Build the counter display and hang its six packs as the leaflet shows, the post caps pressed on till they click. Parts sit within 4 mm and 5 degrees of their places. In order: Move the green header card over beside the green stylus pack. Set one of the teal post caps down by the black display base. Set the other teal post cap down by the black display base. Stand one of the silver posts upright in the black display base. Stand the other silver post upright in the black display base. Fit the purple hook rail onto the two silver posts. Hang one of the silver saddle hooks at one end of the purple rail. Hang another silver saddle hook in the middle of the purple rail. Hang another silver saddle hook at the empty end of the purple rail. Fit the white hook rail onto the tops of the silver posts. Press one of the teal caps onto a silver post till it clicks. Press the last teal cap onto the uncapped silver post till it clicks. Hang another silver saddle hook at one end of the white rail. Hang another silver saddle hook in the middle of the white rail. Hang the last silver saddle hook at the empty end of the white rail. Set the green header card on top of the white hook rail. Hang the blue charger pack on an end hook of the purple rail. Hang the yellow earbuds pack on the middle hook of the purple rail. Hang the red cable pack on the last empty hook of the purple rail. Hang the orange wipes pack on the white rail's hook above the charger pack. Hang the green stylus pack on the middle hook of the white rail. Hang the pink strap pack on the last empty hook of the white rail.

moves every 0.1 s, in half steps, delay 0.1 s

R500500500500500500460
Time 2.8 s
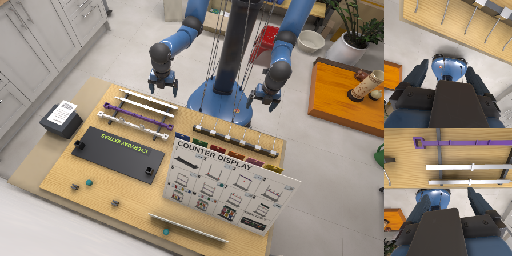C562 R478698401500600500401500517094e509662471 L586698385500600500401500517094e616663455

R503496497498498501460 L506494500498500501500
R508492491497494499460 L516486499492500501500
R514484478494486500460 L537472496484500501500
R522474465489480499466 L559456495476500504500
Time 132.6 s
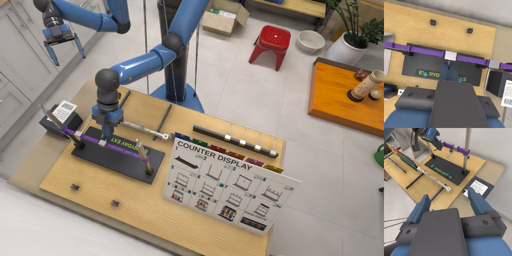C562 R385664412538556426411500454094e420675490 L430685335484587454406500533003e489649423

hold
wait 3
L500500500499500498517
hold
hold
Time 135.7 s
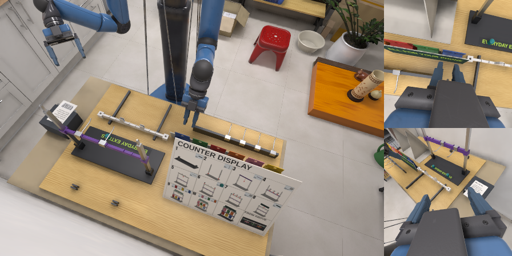C562 R385664412538556426411500454094e420675490 L510694358483587453406500534026e527674458

L601526523
L601526523
L599526526
L599526526
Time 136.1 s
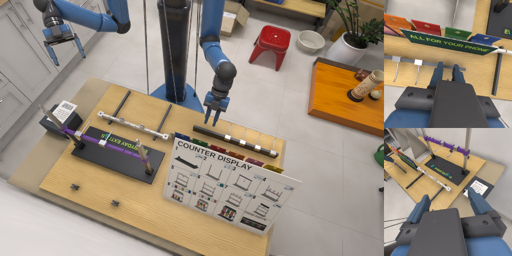C562 R385664412538556426411500454094e420675490 L532700363483587453406500534026e530675465

L599526524
L586528517
L566532509
L540532499
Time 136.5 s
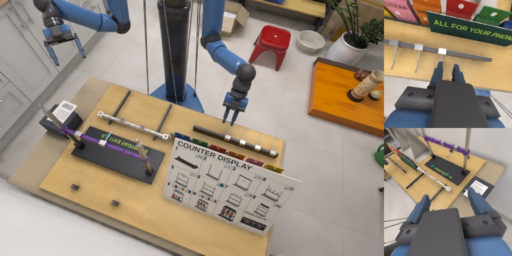C562 R385664412538556426411500454094e420675490 L552706367483587453406500534026e532675466

L516528490
L501520489
hold
hold
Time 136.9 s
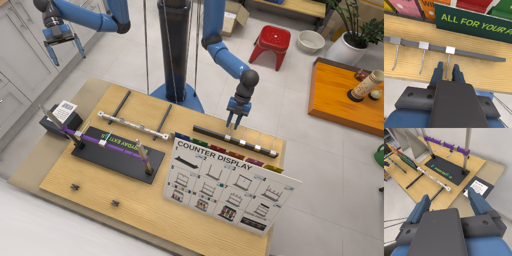C562 R385664412538556426411500454094e420675490 L556712366484587454406500534026e533675465

hold
hold
hold
L499510496
L497520491
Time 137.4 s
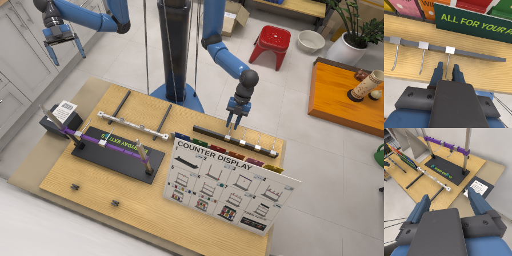C562 R385664412538556426411500454094e420675490 L556712366484587454406501534026e533675465

L495526485
L494530483
L495528485
L496522489
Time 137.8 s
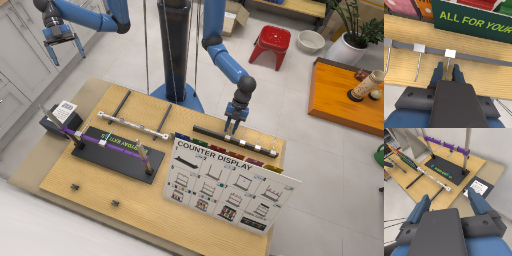C562 R385664412538556426411500454094e420675490 L554718362484587454406501534026e533675463

L498510494
hold
hold
L500500500500500500474
hold
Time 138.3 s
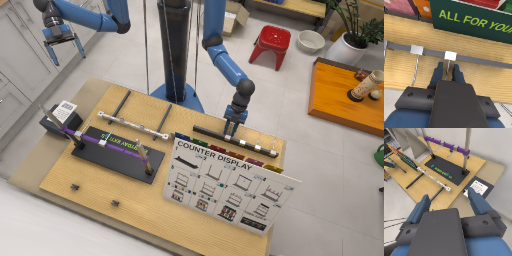C562 R385664412538556426411500454094e420675490 L554720361484587454406501534026e533675463

hold
hold
hold
hold
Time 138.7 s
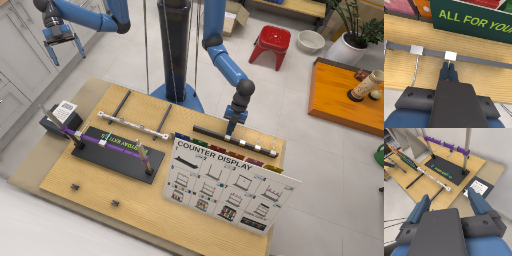C562 R385664412538556426411500454094e420675490 L554720361484587454406501534003e533675462

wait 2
L500486500
L500472500
L496458499
L489450498
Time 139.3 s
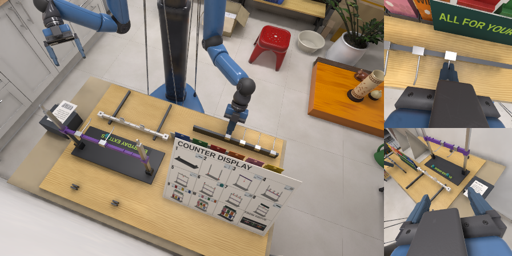C562 R385664412538556426411500454094e420675490 L554717361484587454406501534003e533675462

L467450490
L443452481
L422452476
L412452471500502500500
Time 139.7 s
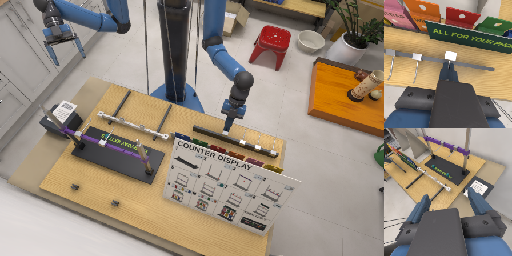C562 R385664412538556426411500454094e420675490 L547706359484587454406501534003e533674461

L408454470
L407454468
L407456468
L406458466
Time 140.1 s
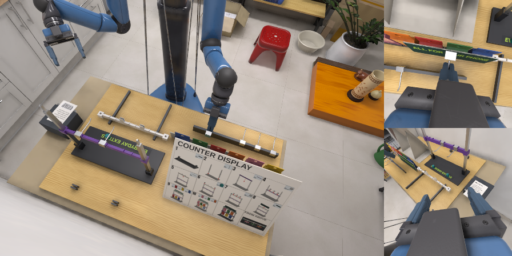C562 R385664412538556426411500454094e420675490 L527696353484587454406501535003e531674455

L411464469
L420468470498502501500
L437476477
L453482484
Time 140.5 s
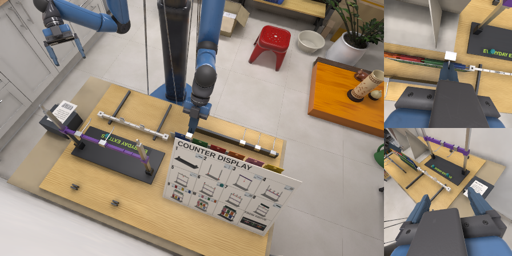C562 R385664412538556426411500454094e420675490 L507688346484587453406501535003e526671445

L449482481
L437478475
L418474469
L406472464
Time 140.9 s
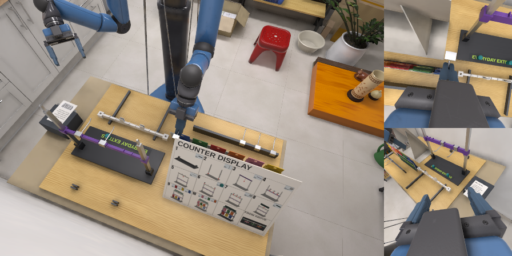C562 R385664412538556426411500454094e420675490 L494684342483587453406501535003e521668439

L401470464502500499500
L403472463
L405474462500498500500
L408480466
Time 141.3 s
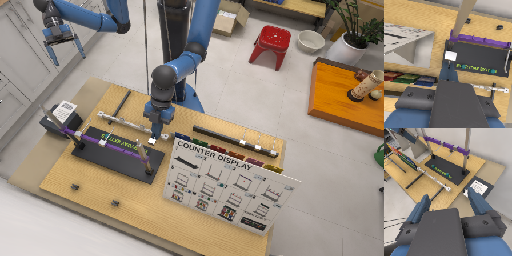C562 R385664411538556426411500454094e420675490 L473678334484588454406501535003e510661427

L423488471501498502500
L442500477
L468514487
L488520496
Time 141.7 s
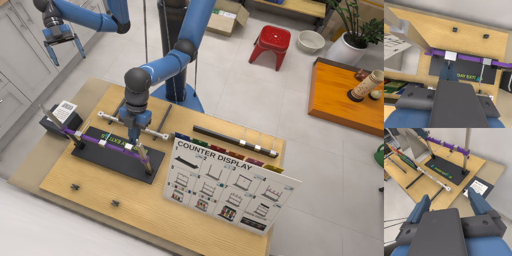C562 R385664412538556426411500454094e420675490 L455675328485588454406501533003e500653420

L498514501
hold
hold
hold
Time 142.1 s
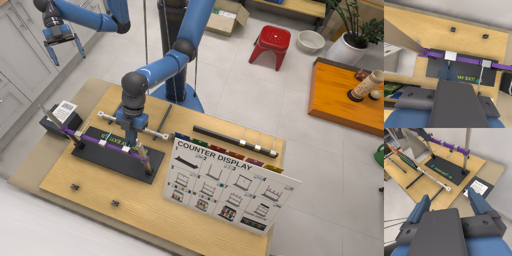C562 R385664412538556426411500454094e420675490 L454678327484588454406501534003e500653420

L500500500
hold
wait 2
L500502500
L500506500499500498500
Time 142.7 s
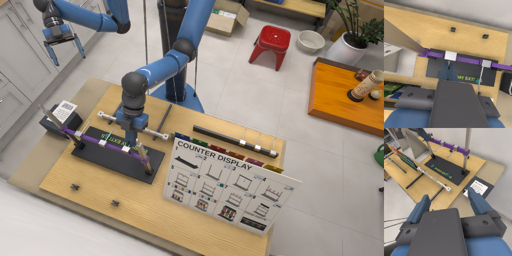C562 R385664412538556426411500454094e420675490 L454679327484588454406501534003e500653420

L500508500
L500510500
L500510500
L503510501
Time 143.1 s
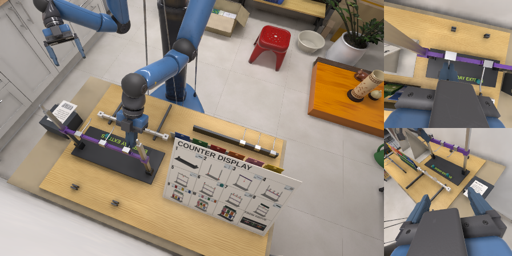C562 R385664412538556426411500454094e420675490 L454680327485588454406502534003e500653420

L503508501
L500508500
L500510500
L500510500
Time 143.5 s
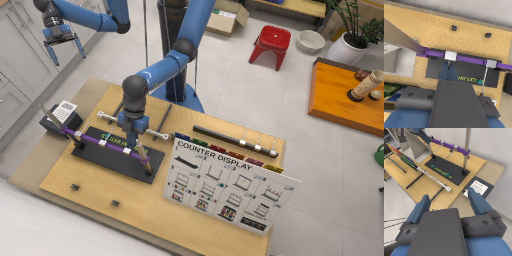C562 R385664412538556426411500454094e420675490 L454683327485588454406501534003e500653421

L500508500
L501506502
L501506502
L500506500
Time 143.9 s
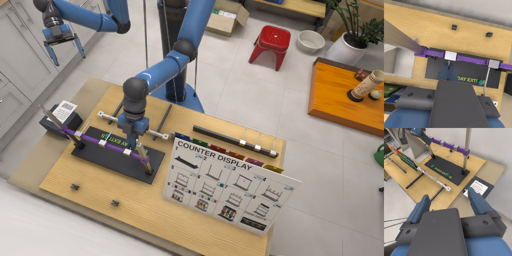C562 R385664412538556426411500454094e420675490 L454685327485588454406502534003e500654421

hold
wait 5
L500502500500500500517
hold
hold
